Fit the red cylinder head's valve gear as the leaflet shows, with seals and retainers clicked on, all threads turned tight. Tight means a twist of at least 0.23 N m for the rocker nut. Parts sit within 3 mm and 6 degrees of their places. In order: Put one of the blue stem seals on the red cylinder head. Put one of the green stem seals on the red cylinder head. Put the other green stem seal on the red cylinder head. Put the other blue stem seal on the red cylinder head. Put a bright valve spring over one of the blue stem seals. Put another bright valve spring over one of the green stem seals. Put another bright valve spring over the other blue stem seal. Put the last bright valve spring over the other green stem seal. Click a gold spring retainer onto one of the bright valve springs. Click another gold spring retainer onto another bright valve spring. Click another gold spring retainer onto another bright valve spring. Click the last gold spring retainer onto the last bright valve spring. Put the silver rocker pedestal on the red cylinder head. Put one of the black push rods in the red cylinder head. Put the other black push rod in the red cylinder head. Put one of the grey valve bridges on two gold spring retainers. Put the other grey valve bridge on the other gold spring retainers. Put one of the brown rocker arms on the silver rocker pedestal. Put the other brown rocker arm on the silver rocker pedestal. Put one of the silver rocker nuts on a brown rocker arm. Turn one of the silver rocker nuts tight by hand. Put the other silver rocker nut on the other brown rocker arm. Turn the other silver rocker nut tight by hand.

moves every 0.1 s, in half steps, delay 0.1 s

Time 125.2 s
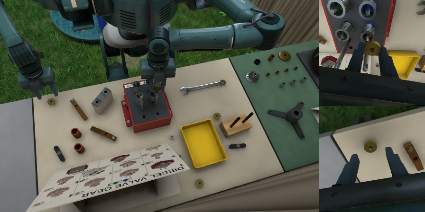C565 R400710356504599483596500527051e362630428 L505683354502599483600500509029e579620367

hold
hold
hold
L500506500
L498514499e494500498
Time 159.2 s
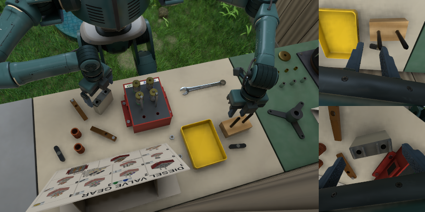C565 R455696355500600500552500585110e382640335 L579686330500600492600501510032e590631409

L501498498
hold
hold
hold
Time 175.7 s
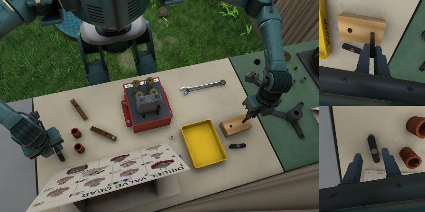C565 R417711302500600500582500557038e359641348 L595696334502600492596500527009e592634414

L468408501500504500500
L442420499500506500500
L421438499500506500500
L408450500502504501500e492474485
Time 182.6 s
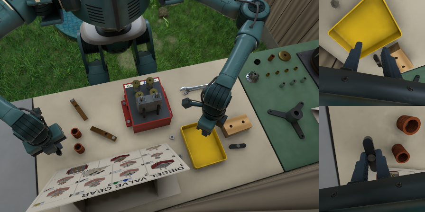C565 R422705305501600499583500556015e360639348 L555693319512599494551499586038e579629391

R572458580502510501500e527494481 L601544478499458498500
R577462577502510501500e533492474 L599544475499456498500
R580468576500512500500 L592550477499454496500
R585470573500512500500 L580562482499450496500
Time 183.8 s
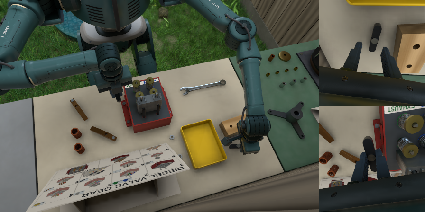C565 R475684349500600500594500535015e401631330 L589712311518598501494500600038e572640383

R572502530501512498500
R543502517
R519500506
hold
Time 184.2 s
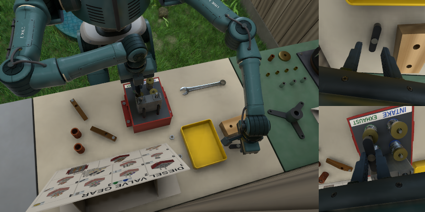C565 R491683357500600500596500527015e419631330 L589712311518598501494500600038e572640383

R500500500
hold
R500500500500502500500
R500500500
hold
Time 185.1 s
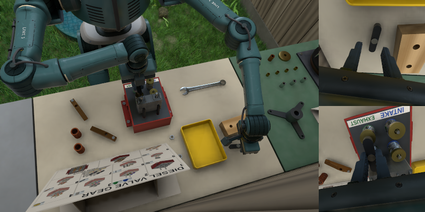C565 R491685357501600500596499526015e419631330 L589712311518598501494500600038e572640383

R500518500
R500510500
hold
hold
R500504500500500500510
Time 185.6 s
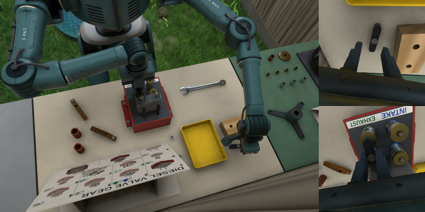C565 R491687357501600501596499527015e419633330 L589712311518598501494500600038e572640383

hold
hold
hold
R498476499498496499500 L502514501500498500500
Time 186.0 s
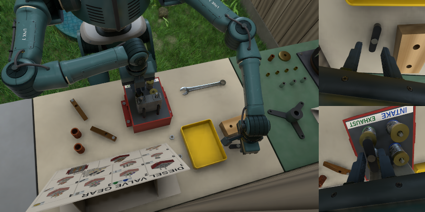C565 R491688357501600501596499527025e419633330 L589712311518598501494500600038e572640383

R497438495498492499500 L503540505499496502500
R486424483500482500500 L504552507499496502500
R468440466502470501500 L503542505
R454470451502464501515 L500524500500498500469
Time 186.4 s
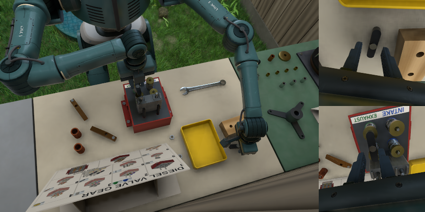C565 R490678355501600500594499533025e417628330 L589719312517599502492500600038e571644383

R446494442500462500500 L498510499
R443516439499460502500
R444536437499460502500
R444556435500462500500
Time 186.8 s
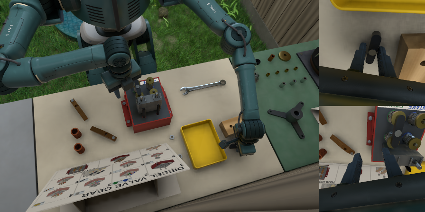C565 R479675344501600500582499558040e404629330 L589722312517599502491500600019e570646383

R444568437500462500500
R446580442499462502500 L500476500
R451586446500464500500 L500430500
R457590454500466500500e463532512 L491408503498508499500
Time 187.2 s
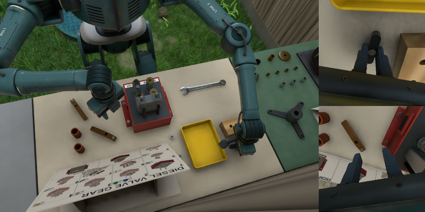C565 R467689330500600500562500578040e391636332 L589720312517599502491499600015e571645383

R462592459498466499500 L475418513500522500500
R475572472498472499500 L455440526502532501500
R487534488 L435450535502538501500
L418452543500538500500
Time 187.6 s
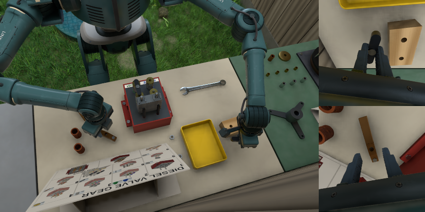C565 R460707321500600500542500591040e385643334 L584703315517599499505500600015e578635390

L411452547500538500500
R500500500500500500500 L409456548502538501500e518468530
L408458550502538501500
L405460551502536501500
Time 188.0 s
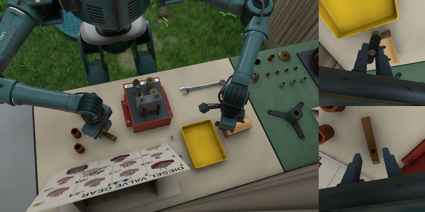C565 R459708321500600500541500591040e384644334 L566693324517598494533500595015e584629398

R502498501 L404460551501536502500
L404462551502536501500
L404464551500536500500
L404468551500536500500
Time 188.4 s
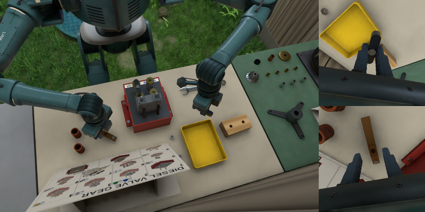C565 R459708321500600500541500591040e385644334 L546685335514598490556500583015e585624400

L401470552501538502500
L401474552502538501500
L402478550502538501500e472476467
L404488549502540501500
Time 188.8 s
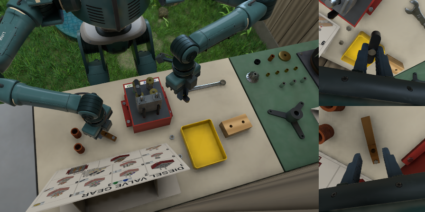C565 R459708321500600500541500591040e385644334 L526678346511598486577500564015e582621397

L409496546500540500500
L423514540500538500500
L443538531501534502500
L463544520501528502500
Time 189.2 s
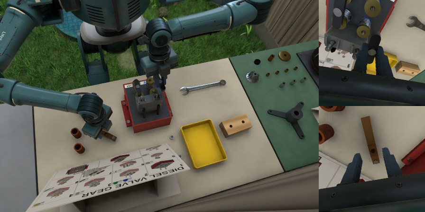C565 R459708321500600500541500591040e385644334 L506679357507598484593500537015e574619387

L480528511500516500500
L491510503500506500500
L498502501500502500500
hold
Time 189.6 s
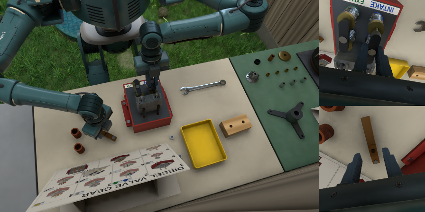C565 R459708321500600500541500591040e385644334 L502684359505599484596500527015e573621385

hold
L499504502
L499510504500502500500
L499518502
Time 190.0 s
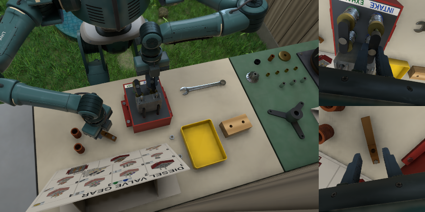C565 R459708321500600500541500591040e385644334 L502685360504599483597500526015e573622385

L502522501
hold
L500504500
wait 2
L500506500500500500510
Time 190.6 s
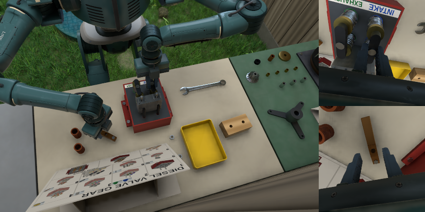C565 R459708321500600500541500591040e385644334 L502688360504599483597500526015e573623385

hold
hold
hold
R502514499 L502476501500494500500
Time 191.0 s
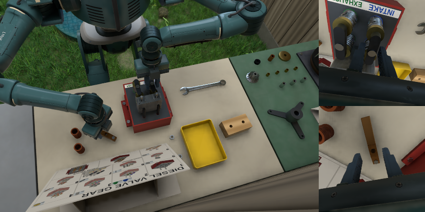C565 R459708321500600500541500591040e385644334 L502688360504599484597500526025e573624385

R509540497499500502500 L508436500502486501500
R509552497 L532428499504466501500e519458528
R504544499 L568460497505442504500e540478549
R502526501500500500467 L594496492505428504514e553504562
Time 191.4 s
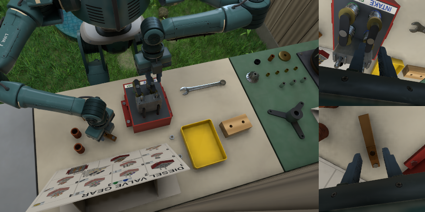C565 R461715321499600500541500591040e387647334 L505678360506599485593500537025e574618387

R502510501 L604520487505426504500e552522563
L602534480505428504500e545526559
L598542473505432506500
L593548467503436505500
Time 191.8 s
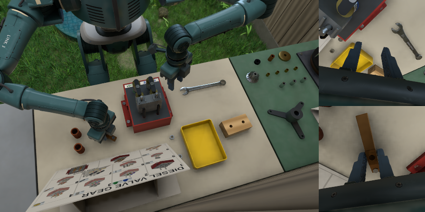C565 R461718321499600500541500591018e388648334 L525681357508599493561500579039e585621400

L589552462501438504500
R500476500 L582556456501438504500
R500434500 L577558452501438504500
R510404503500508500500 L576558449501438504500
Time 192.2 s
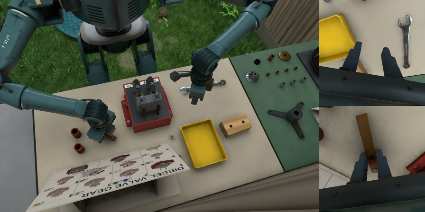C565 R461717321499600500541500591018e387648334 L544692349506600499518500598039e589628407

R521396513500524500500 L574558447498440506500
R539404524500536500500 L575558445496438505500e494520484
R553412532500540500500 L577554446496434505500
R561420539500542500500 L561540458496448505500
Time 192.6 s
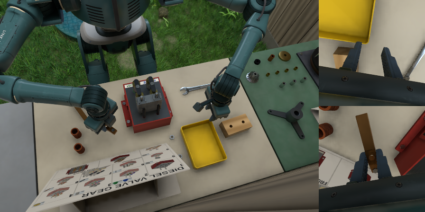C565 R465696323500600500554500584018e389639332 L561705338502600501472500596039e588634405

R565424540500544500500 L529520479497474503500
R567428543500546500500
R568430543500548500500
R572440544500550500500
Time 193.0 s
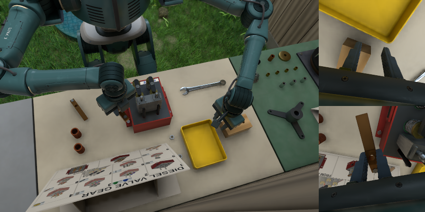C565 R479680332500600500578500562018e403632330 L569710332499600500450500586039e587636403

R572456546500552500500
R558472538500542500500
R535484523501526498500
R514492508501512498500
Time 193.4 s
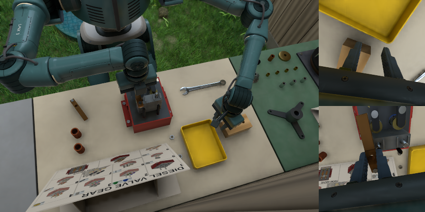C565 R493670342499600501595500532018e418626331 L569710332500600500450500587039e587636403

hold
R502498501
hold
hold
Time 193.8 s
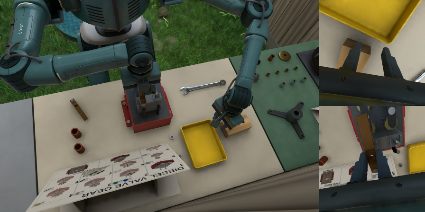C565 R495669343500600501596500527018e420625331 L568710332500600500450500587039e587636403

R500510500
R502522501500498500500e498502499
R502528501e498504499
R501522498e498508499
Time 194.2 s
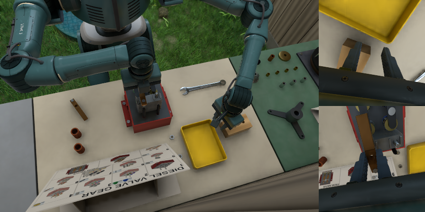C565 R495672343500600501596500527018e420626331 L568710332500600500450500587039e587636403

R500514500
hold
hold
R500492500
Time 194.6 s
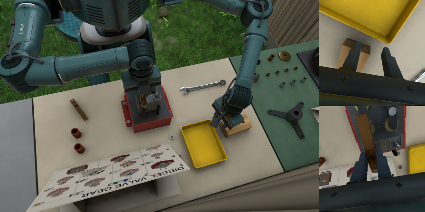C565 R495673343501600500596499528018e420626331 L568710332500600500450500587039e587636403

R500474500
R501472498
hold
R500496500
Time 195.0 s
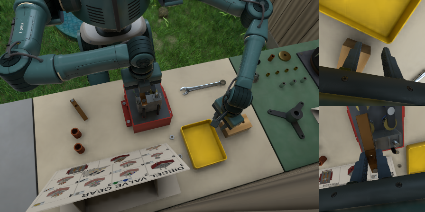C565 R495670343500600501596500528018e420625331 L568710332500600500450500587039e587636403

hold
R500500500
R500508500
R500520500
R500524500500502500500
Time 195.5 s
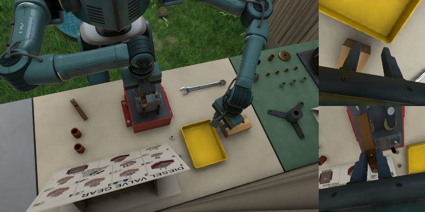C565 R495670343500600501596500528018e420625331 L568710332500600500450500587039e587636403

R500522500
R500512500
R500506500
hold
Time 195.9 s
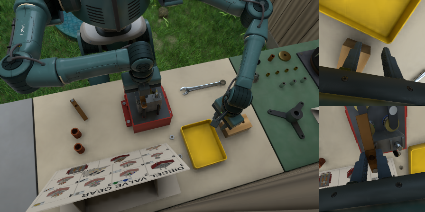C565 R495675343500600501596500527018e420627331 L568710332500600500450500587039e587636403

hold
R500510500
R500520500
R499524502
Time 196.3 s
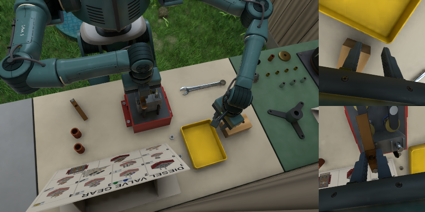C565 R495677343500600501596500527018e420628331 L568710332500600500450500587039e587636403

R499520502
R500512500
hold
hold
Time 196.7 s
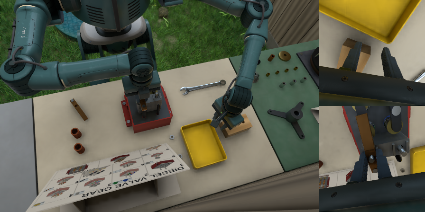C565 R495680343500600501596499527018e420630331 L568710332500600500450500587039e587636403

R500502500500500500510
R500502500500500500509
hold
hold
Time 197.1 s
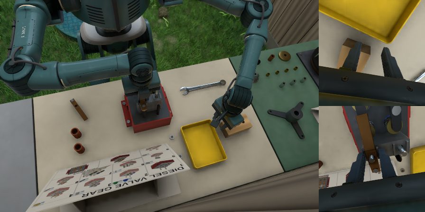C565 R495680343501600500596499527026e419630331 L568710332500600500450500587039e587636403

R499482502502504501500
R498448501500514500500
R485440502500536500500
R465466504499560502500
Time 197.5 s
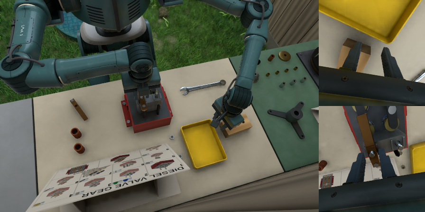C565 R495673343501600501598499519027e419627331 L568710332500600500450500587039e587636403

R448496505499574502513
R439510507500578500500
R433518507500580500500
R429526508500580500500
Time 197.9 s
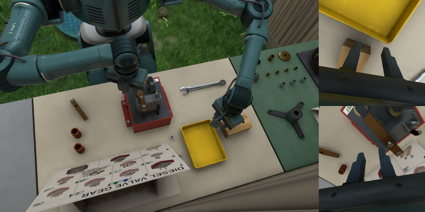C565 R483672344501600501594499467027e410625330 L568710332500600500450500587039e587636403

R426534509499580502500
R426538509499580502500
R426542509500580500500
R424546509500580500500
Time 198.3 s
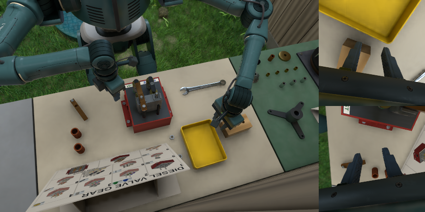C565 R468680346501600500560500420040e395628331 L568710332500600500450500587039e587636403

R424548511499580502500
R426552509499580502500e427518526
R428554510500580500500
R428556510500580500500
